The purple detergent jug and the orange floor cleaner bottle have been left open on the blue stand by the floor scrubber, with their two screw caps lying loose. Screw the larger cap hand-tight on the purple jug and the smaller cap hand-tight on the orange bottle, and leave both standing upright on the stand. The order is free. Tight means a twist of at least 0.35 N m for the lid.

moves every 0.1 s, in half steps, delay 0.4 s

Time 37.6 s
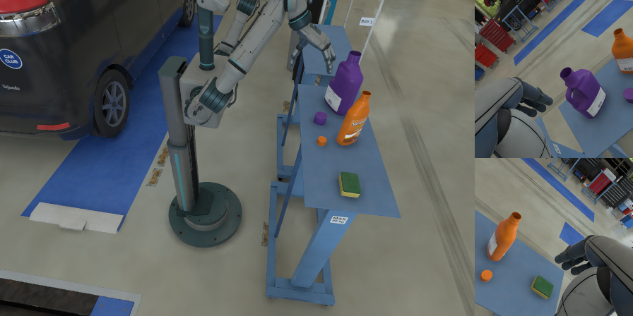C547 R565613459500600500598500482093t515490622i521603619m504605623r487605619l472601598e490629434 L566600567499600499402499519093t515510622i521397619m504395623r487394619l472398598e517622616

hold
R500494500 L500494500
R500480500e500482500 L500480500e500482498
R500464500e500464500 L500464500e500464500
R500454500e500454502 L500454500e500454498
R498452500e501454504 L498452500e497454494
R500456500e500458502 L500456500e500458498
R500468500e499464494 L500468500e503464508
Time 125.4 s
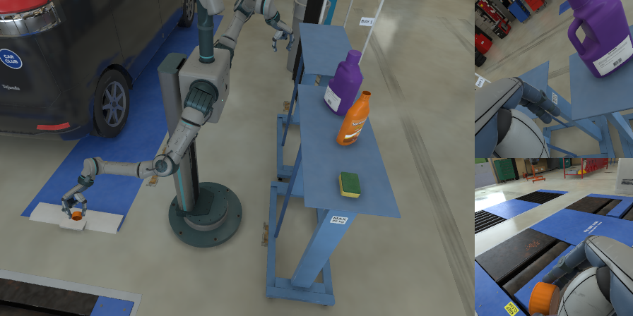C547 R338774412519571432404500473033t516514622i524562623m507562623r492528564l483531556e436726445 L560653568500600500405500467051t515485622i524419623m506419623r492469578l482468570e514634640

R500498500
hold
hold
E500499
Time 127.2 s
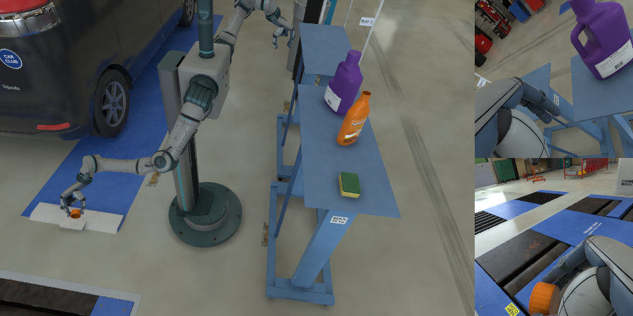C547 R338770412519571432404500473033t516514622i524562623m507562623r492528564l483531556e436720446 L560649568500600500405500467051t515485622i524419623m506419623r492469578l482468570e515629640

R523502490493502497500
R549506477486506492500
R575502463478510488500
R588494457473514486500
R596484455469514487500
R594476458469512487500
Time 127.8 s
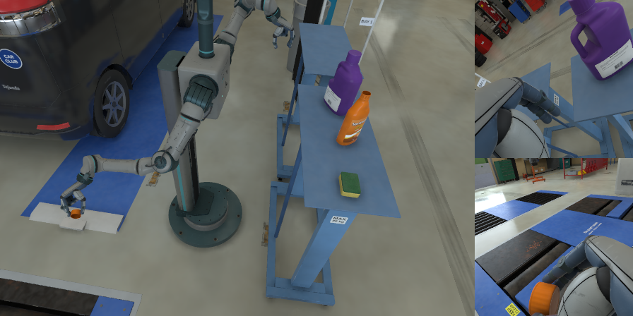C547 R340770412519570431403500474033t516514622i524562623m507562623r492528564l483531556e437720445 L559649568500600500405500467051t515485622i524419623m506419623r492469578l482468570e515629640

R595468460469510487500
R593464464469510487500
R594462470469508487500
R597460473469508487500e563438463
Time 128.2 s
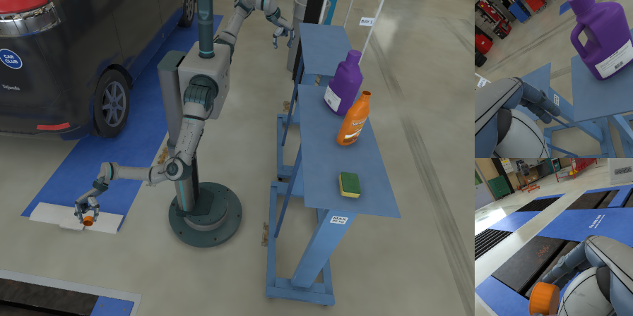C547 R355769403517556419402504482033t516514622i524562623m507562623r492528564l483531556e454717432 L560649568500600500405500467051t515485622i524419623m506419623r492469578l482468570e515629640

R600460477469508487500e564436469
R602462479471508487500e563434475
R600464481475506486500e564440485
R603466483477506486500e572444496
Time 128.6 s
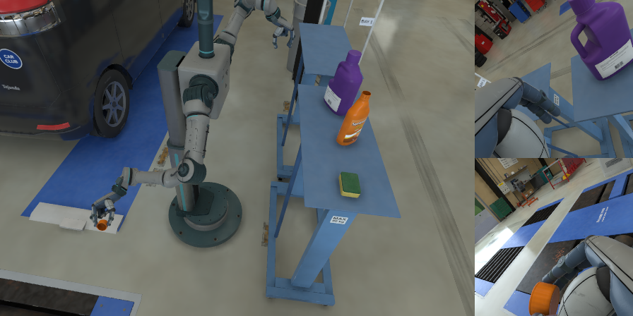C547 R378760394513532406401510489033t516515622i524562623m507562623r492528564l483531556e468705420 L560649568500600500405500467051t515485622i524419623m506419623r492469578l482468570e515629640

R605468482477504486500
R606468482479504485500
R608468482481504485500
R608468482483502485500
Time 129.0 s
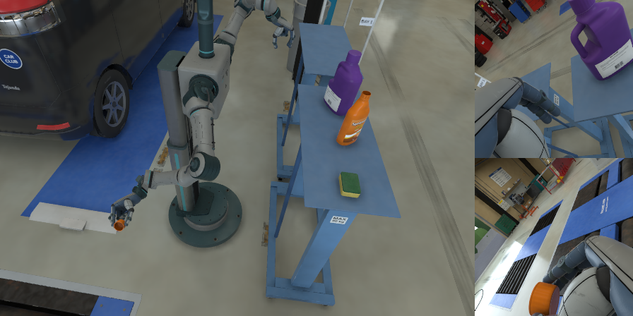C547 R399750389508512401402519494033t516515622i524562623m507562623r492528564l483531556e482690414 L560649568500600500405500467051t515485622i524419623m506419623r492469578l482468570e515629640

R608466482485502482500
R606464482485502482500
R605462482484502480500
R603460485486502480500
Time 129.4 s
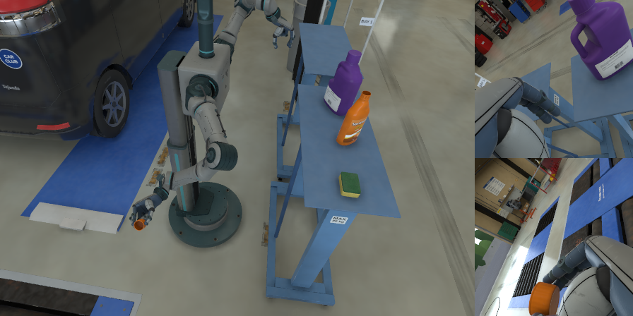C547 R421743386504498400404529496033t516515622i524562623m507562623r492528564l483531556e497676415 L560649568500600500405500467051t515485622i524419623m506419623r492469578l482468570e515629640

R603458487488502478500
R602454489490502475500e517416538
R600450491489502473500
R598450493491502473500
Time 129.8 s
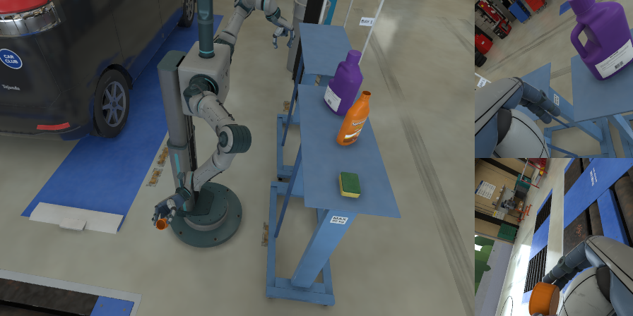C547 R444735382500487401409541494033t516515622i524562623m507562623r492528564l483531556e507659420 L560649568500600500405500467051t515485622i524419623m506419623r492469578l482468570e515629640

R599448495491502473500
R599448497493500471500
R600448501495500470500
R601450507497500470500
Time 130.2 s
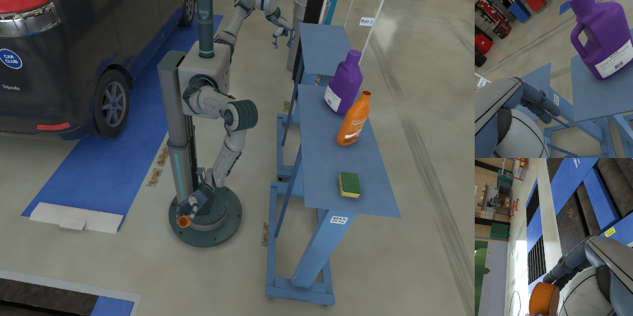C547 R465724380495480402418557493033t516515622i524562623m507562623r492528564l483531556e510640427 L560649568500600500405500467051t515485622i524419623m506419623r492469578l482468570e515629640

R604456513501500469500
R605460519503500469500
R602466525505500471500
R601472534509500472500
